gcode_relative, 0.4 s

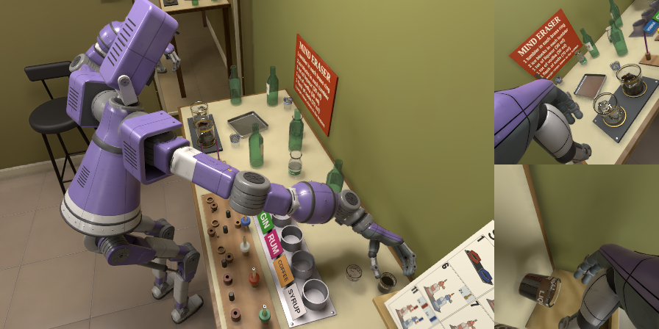R 325 -851 95, -56 -66 -50, 76 -65 0, 65, tips 15 7 124, 21 87 125, 3 86 125, -13 87 122. L 430 310 271, 0 0 -100, -61 79 0, 40, tips 15 -19 125, 24 -74 125, 6 -75 125, -10 -40 66. Base. Camera -255 -922 956, 49 54 -69, 71 -70 -4

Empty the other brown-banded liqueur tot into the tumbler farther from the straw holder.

T1 G91 G1 X0.6 Y0.5 Z-37.0 A0.0 B0.0 C0.0 S49.4
T1 M100 (thumb) 0.0 9.0 0.5
T1 M100 (index) 0.0 -7.9 0.0
T1 M100 (middle) 0.7 -7.8 0.0
T1 M100 (ring) 0.0 -7.1 0.0
T2 G91 G1 X0.0 Y0.0 Z0.0 A0.0 B0.0 C0.0 S40.6
